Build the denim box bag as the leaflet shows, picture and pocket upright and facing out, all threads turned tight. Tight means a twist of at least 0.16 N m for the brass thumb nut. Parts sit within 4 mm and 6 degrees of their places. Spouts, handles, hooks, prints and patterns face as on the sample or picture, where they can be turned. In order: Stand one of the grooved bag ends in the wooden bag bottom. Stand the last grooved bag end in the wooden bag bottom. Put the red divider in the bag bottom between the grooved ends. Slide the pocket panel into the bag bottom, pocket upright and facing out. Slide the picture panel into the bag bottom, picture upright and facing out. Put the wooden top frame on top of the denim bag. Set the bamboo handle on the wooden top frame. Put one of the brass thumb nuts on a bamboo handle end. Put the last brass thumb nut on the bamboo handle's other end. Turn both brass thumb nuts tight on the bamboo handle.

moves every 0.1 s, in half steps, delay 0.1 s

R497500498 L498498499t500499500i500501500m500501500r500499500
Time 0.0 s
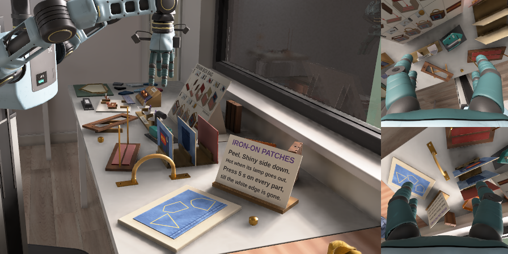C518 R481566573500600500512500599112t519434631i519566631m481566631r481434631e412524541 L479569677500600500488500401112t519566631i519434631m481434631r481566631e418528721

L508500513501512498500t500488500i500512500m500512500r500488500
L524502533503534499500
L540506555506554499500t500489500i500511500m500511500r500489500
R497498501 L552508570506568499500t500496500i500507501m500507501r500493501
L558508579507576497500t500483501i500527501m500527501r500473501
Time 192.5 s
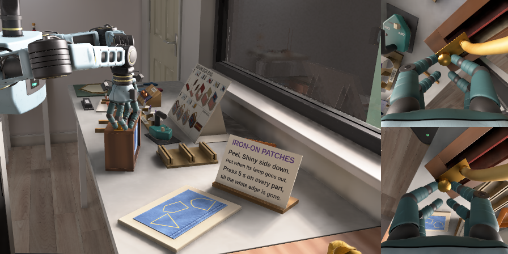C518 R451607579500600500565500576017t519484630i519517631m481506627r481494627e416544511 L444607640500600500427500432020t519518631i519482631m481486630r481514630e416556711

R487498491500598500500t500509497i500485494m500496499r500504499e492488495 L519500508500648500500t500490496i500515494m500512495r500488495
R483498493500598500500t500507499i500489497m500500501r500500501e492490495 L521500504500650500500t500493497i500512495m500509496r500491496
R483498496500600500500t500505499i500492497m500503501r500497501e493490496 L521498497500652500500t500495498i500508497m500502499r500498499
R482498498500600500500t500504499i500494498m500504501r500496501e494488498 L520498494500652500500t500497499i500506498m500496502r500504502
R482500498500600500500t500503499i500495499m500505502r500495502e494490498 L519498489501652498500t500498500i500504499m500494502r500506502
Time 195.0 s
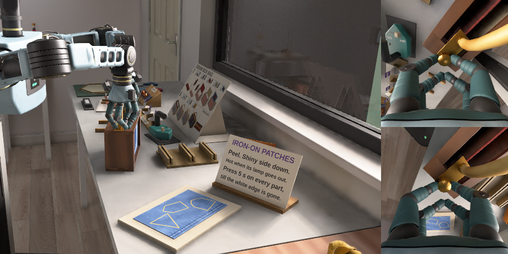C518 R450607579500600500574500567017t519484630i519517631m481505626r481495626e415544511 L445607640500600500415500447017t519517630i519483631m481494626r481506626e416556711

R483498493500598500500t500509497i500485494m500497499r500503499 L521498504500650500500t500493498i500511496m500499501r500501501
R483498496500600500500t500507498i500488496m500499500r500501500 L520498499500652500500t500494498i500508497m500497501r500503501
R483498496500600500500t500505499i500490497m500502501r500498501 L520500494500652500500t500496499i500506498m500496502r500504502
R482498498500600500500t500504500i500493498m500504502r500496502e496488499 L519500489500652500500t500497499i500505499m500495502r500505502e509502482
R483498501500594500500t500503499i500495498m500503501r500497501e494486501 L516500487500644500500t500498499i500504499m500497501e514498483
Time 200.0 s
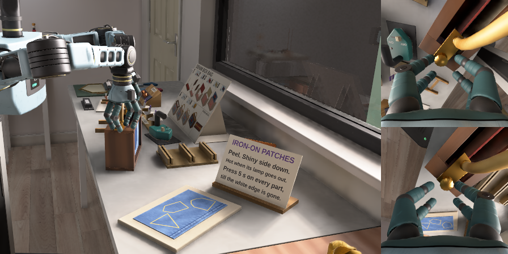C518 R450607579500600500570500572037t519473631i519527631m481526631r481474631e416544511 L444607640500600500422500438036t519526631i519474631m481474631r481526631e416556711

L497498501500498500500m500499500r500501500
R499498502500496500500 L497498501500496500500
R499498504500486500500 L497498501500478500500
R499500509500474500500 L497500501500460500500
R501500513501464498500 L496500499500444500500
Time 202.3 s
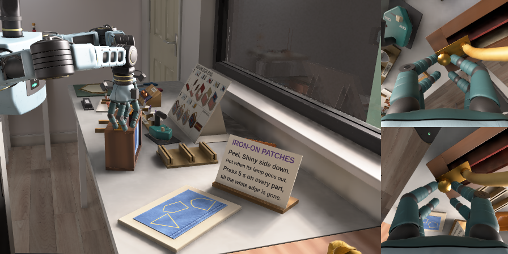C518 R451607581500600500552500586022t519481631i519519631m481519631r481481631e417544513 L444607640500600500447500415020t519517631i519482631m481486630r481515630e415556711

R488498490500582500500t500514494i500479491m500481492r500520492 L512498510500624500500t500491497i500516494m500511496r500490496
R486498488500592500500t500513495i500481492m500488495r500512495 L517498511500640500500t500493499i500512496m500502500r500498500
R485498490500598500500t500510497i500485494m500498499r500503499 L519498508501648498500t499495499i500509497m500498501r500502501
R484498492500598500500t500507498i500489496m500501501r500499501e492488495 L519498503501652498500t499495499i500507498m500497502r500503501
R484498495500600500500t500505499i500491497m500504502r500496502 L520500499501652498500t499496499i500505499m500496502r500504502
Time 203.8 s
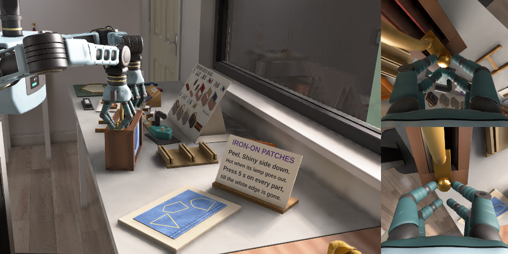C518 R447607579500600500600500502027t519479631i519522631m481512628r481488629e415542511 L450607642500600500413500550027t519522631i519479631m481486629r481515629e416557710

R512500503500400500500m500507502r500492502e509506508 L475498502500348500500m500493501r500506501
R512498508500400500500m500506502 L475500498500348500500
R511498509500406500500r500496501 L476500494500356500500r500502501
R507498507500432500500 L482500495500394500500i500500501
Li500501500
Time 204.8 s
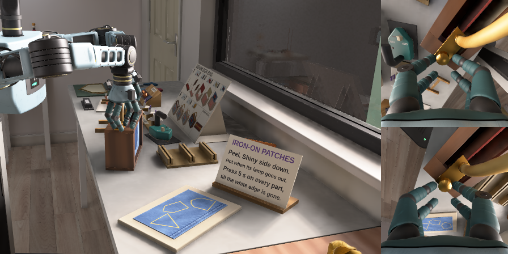C518 R450607580500600500569500572026t519479631i519521631m481521631r481479631e417544512 L445607642500600500422500438027t519521631i519478631m481479630r481521631e415556712

R498498503500494500500 L502498501500514500500i500501499
R498498503500490500500t500505500i500495500m500496500r500504500 L507498504500526500500t500495500m500503501r500495500
R498498503500490500500 L507500504500526500500i500501500
Rt500505500i500495500r500504500 Lt500495500m500504500r500495500
Rt500501500i500499500m500496500r500504500 Lt500495500m500505500r500495500
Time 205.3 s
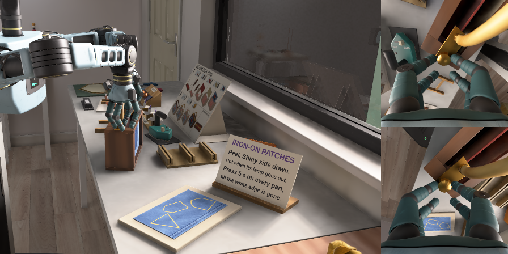C518 R450607581499600500566500575020t519482631i519519632m481518631r481482631e417544513 L446607642500600500415500448023t519518631i519479631m481482631r481517631e415557712

Rm500496501r500504501 Lt499500500i500499500m500505500r500495500
Ri500500499r500504500 Lm500505500r500495500
Rm500496500r500505500 Lm500505500r500495500
Rm500495500r500506500 Lm500505500r500495500
Rm500494500 Lm500505500r500495500
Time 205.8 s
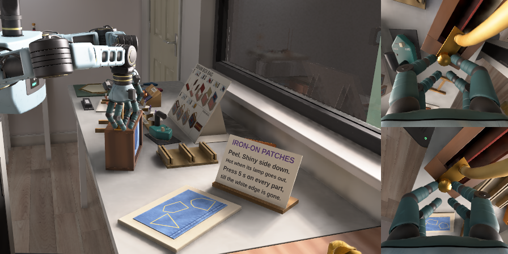C518 R450607581499600500566500575021t519482631i519519631m481513631r481488631e417544513 L446607642500600500414500449024t518518631i519478631m481488631r481510631e415557712

Rm500495500r500505500 Lm500505500r500495500
Rm500495500r500505500 Lm500505500r500495500
Rr500503500 Lt500499500i500501500m500501500r500499500
Rt500514495i500481493m500482491r500517491 Lt500490497i500514496m500512494r500488494
Rt500525487i500464480m500467476r500532476 Lt500479490i500530486m500527482r500473481
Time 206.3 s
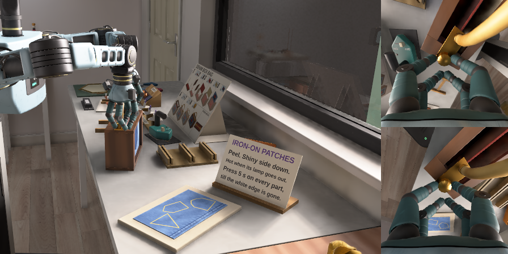C518 R450607581499600500566500575019t519483631i519518631m481506631r481494631e417544513 L446607642500600500414500449021t518517631i519480631m481493631r481506631e415557712

Rt500533480i500455467m500459462r500541462 Lt501470482i500542473m500539467r500461466
Rm500461463r500539463 Lt501469481i500542470m500540464r500460463
Rm500461464r500539464 Li500543469m500540464
Rt500530482 Lt500471482
hold
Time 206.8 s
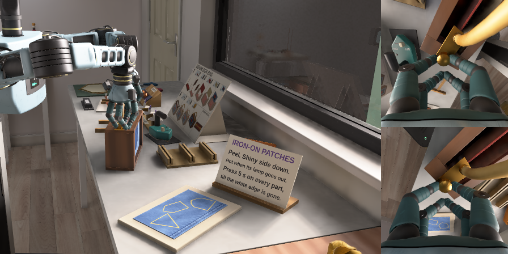C518 R450607581500600500566500575016t519486630i519517631m481505630r481496630e417544513 L446607642500600500414500449015t519514630i519482630m481495630r481504630e415557712

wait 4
R499500502 L497500501
R497502501500504500500 L499502502498504499500
R494502498500528500500 L502502504498528499500
R492502495500556500500 L507500504500556500500
R490502493500580500500e492490495 L511500505500578500500
R487500494500590500500 L514500504500590500500
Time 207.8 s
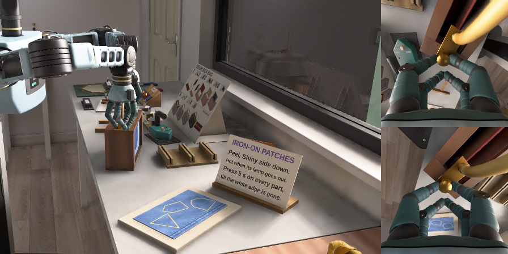C518 R450607581500600500574500567015t518486630i519517630m481505630r481496630e417544512 L447607642500600500408500460015t519514630i519482630m481495630r481504630e415557712

R484500495498594499500 L513500502500594500500
R486500496500590500500 L513500499500590500500e505496492
R489500498500566500500 L508500498500566500500t498471483i501543468e505496492
R494500498500538500500 L504500498
hold
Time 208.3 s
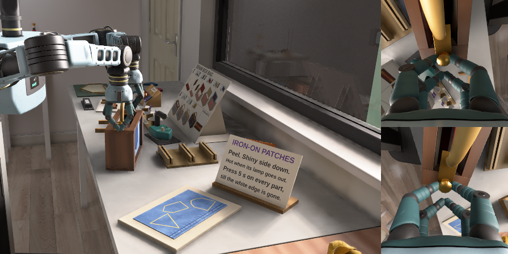C518 R448607580500600500599500514015t518486630i519517630m481505630r481496630e415542511 L450607643500600500401500517015t520514629i519482630m481495630r481504630e416557711

L498500499500506500500
hold
hold
R496500499500522500500 L501500498500528500500t500471483i501543468
R491500499500544500500 L505500496500548500500i501543468
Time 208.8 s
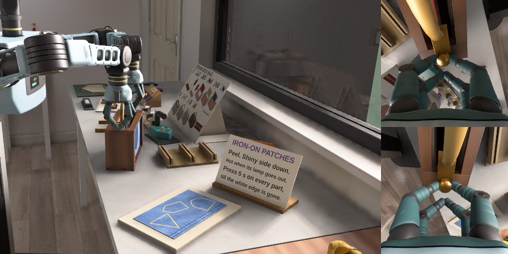C518 R447607580500600500600500507015t518486630i519517630m481505630r481496630e415541511 L450607643500600500403500524015t518514630i519482630m481495630r481504630e416557711

R487500501500564500500 L505500496500548500500i501543468
R487500501500570500500e498488503 Li501543468
R486500503500574500500i500455466 Li501543468
R488500504500570500500 Li501543468
R491500503500552500500 Lt499472484i502543468
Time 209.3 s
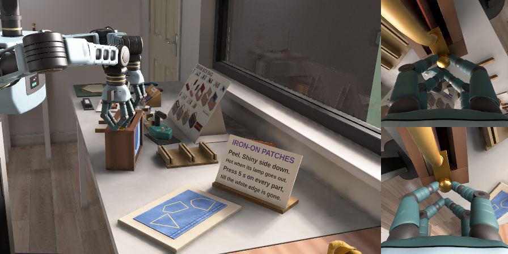C518 R445607580500600500593500464015t519486630i519517630m481505630r481496630e414540511 L451608642500600499411500545014t519513629i519483630m481495630r481504630e416558710

R494500501 Li502543468
L499498504i502543468
Li502543468
Li502543468
Li502543468
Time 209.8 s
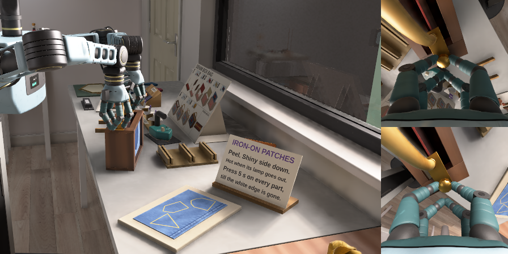C518 R445607580500600500586500448015t519485630i519517630m481505630r481496630e414539511 L451608642500600499411500546014t519513629i519483630m481495630r481504630e416558710

R498500499499504502500 Li502543468
R494500501499528502500 Li502543468
R491500503500554500500 Li502543468
R488500507500576500500 Li502543468
R490500508500582500500e501486510 Li502543468
R491500506500562500500 Li502543468
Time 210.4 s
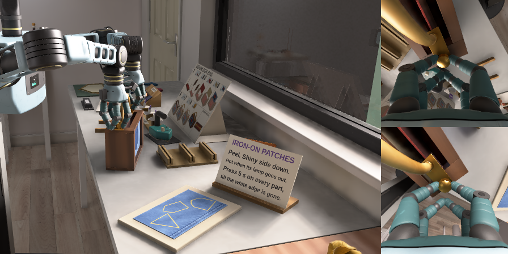C518 R444607581500600500572500431015t519485630i519517630m481505630r481496630e414539512 L451608642500600499411500546014t519513629i519483630m481495630r481504630e416558710

Li502543467
R496500499500516500500 Li502543467
Li502543467
Li502543467
Li502543467
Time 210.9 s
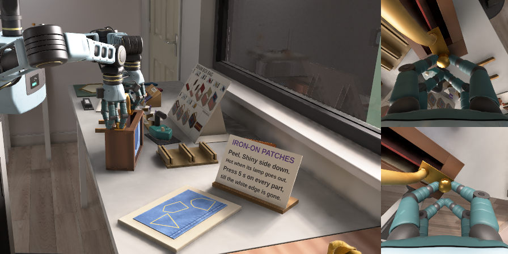C518 R443607582500600500551500414015t519485630i519517630m481505630r481496630e414537513 L451608642500600499411500546014t519513629i519483630m481495630r481504630e416558710

Rt500523488i500464477m500468475r500532475 Lt500478489i502535478m500533475r500468475
Rt500508497i500486495m500488494r500512494 Lt500492497i501513495m500513494r500487494
Rt500499500i500501500m500501500r500499500 Lt500501500i500499500m500499500r500501500
Rt500497500i500503500m500503500r500497500 Lt500503500i500497500m500497500r500503500
Rt500496500i500505500m500505500r500495500 Lt500505500i500496500m500495500r500505500
Rt500491500i500510500m500515500r500485500 Lt499510500i500491500m500486500r500516500
Rt500491500m500515500r500485500 Lt499510501i500490500m500486500r500516500
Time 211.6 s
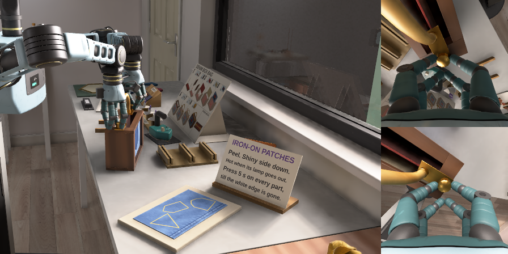C518 R443607582500600500550500414024t519481630i519521630m481509630r481491630e414537512 L451607642500600500411500546023t519518630i519478630m481490630r481508630e416558710

Rt500496501i500503501r500487501 Lt500504501i500495500r500513500
Rt500501500i500498500m500506500 Lt500500501i500502501m500494500r500507500
Li500505501
Rt500502500i500498500
hold
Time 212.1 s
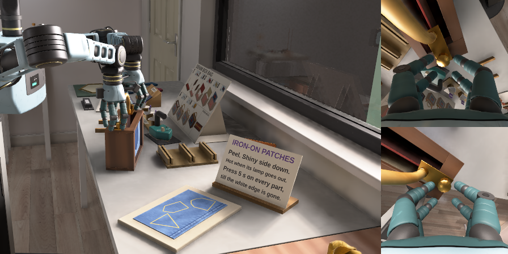C518 R443608582500600500550500414033t519476631i519525631m481523631r481477631e414537512 L451607642500600500411500546033t519524631i519475631m481477631r481523631e416558711

hold
hold
R503500495500456500500r500501499 L496498502500470500500i500501500
R508498491500410500500t500505499i500491498m500492499r500509498 L493496503500444500500t500494498i500510497m500509498r500491498
R513498487500376500500t500502500i500498500m500499501r500501500e503518495 L493496503500444500500t500495500i500505500m500504500r500496500
R518498488498362499500t500507498i500489497m500489497r500511497e503516495 Li500505500
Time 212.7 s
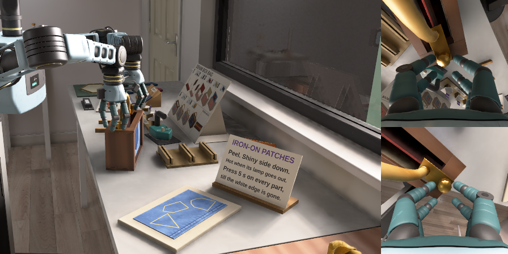C518 R444607581500600500565500424029t519477631i519523631m481522630r481478631e414538512 L451607643500600500406500534028t518523631i519478631m481478630r481522631e416558711

R520498492498358499500t500499501i500502501m500502501r500497501e506516499 Lt500497501i500498501m500502501r500498501
R519498496498356499500e509520501 Lt500496500m500503501r500497501
R521498502500354500500t500497501e511518505 Lt500495500r500496501
R520498506500362500500t500505500i500496500m500496500r500504500e512514508 Lt500501500m500504500r500496500
R514498504500398500500m500495500r500505500 Lm500505500r500495500
